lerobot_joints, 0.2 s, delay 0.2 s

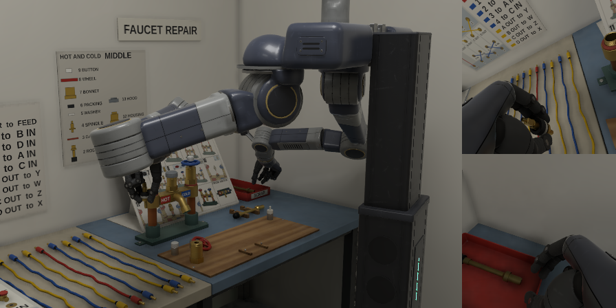R joints 77 51 -89 80 6 -74 124, 498 -537 887, 46 -9 -88, -20 -98 -1, 25, tips 15 27 124, 23 67 125, 6 66 125, -10 40 65, -21 38 58. L joints 52 76 -97 122 38 -84 79, 442 162 1007, 0 0 -100, -99 -12 0, 11, tips 16 -32 124, 24 -59 125, 6 -57 125, -10 -43 55, -22 -41 51. Torso joints 650. Base. Camera -394 1158 1380, 50 -84 -20, -86 -51 0
{"right_j1.pos": 77.3, "right_j2.pos": 50.9, "right_j3.pos": -88.9, "right_j4.pos": 79.8, "right_j5.pos": 6.4, "right_j6.pos": -74.3, "right_j7.pos": 124.2, "right_grip.pos": 26, "right_thumb_x.pos": 15.5, "right_thumb_y.pos": 26.6, "right_thumb_z.pos": 124.1, "right_index_x.pos": 23.5, "right_index_y.pos": 67.1, "right_index_z.pos": 125.2, "right_middle_x.pos": 6.1, "right_middle_y.pos": 66.3, "right_middle_z.pos": 124.9, "right_ring_x.pos": -10.1, "right_ring_y.pos": 40.2, "right_ring_z.pos": 64.6, "right_little_x.pos": -21.2, "right_little_y.pos": 38.5, "right_little_z.pos": 57.9, "left_j1.pos": 52.0, "left_j2.pos": 75.6, "left_j3.pos": -96.6, "left_j4.pos": 122.1, "left_j5.pos": 38.0, "left_j6.pos": -84.3, "left_j7.pos": 78.8, "left_grip.pos": 12, "left_thumb_x.pos": 15.8, "left_thumb_y.pos": -31.6, "left_thumb_z.pos": 123.7, "left_index_x.pos": 24.3, "left_index_y.pos": -58.5, "left_index_z.pos": 125.3, "left_middle_x.pos": 6.0, "left_middle_y.pos": -57.1, "left_middle_z.pos": 125.3, "left_ring_x.pos": -10.0, "left_ring_y.pos": -43.2, "left_ring_z.pos": 55.5, "left_little_x.pos": -21.9, "left_little_y.pos": -41.4, "left_little_z.pos": 51.1, "t1.pos": 650.0, "forward.pos": 0.0, "left.pos": 0.0, "turn_left.pos": 0.0}

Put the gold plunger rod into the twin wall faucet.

{"right_j1.pos": 90.2, "right_j2.pos": 53.1, "right_j3.pos": -96.1, "right_j4.pos": 90.4, "right_j5.pos": 12.1, "right_j6.pos": -62.4, "right_j7.pos": 110.0, "right_grip.pos": 27, "right_thumb_x.pos": 15.6, "right_thumb_y.pos": 26.0, "right_thumb_z.pos": 124.3, "right_index_x.pos": 23.5, "right_index_y.pos": 67.2, "right_index_z.pos": 125.2, "right_middle_x.pos": 6.0, "right_middle_y.pos": 66.7, "right_middle_z.pos": 124.9, "right_ring_x.pos": -9.9, "right_ring_y.pos": 39.9, "right_ring_z.pos": 65.8, "right_little_x.pos": -21.3, "right_little_y.pos": 38.9, "right_little_z.pos": 59.4, "left_j1.pos": 52.0, "left_j2.pos": 75.6, "left_j3.pos": -96.6, "left_j4.pos": 122.0, "left_j5.pos": 38.0, "left_j6.pos": -84.2, "left_j7.pos": 78.8, "left_grip.pos": 0, "left_thumb_x.pos": 17.5, "left_thumb_y.pos": -47.7, "left_thumb_z.pos": 118.6, "left_index_x.pos": 21.7, "left_index_y.pos": -47.6, "left_index_z.pos": 121.3, "left_middle_x.pos": 5.9, "left_middle_y.pos": -51.8, "left_middle_z.pos": 123.0, "left_ring_x.pos": -10.2, "left_ring_y.pos": -43.5, "left_ring_z.pos": 55.2, "left_little_x.pos": -21.4, "left_little_y.pos": -41.4, "left_little_z.pos": 51.1, "t1.pos": 650.2, "forward.pos": 0.1, "left.pos": 0.0, "turn_left.pos": 0.0}
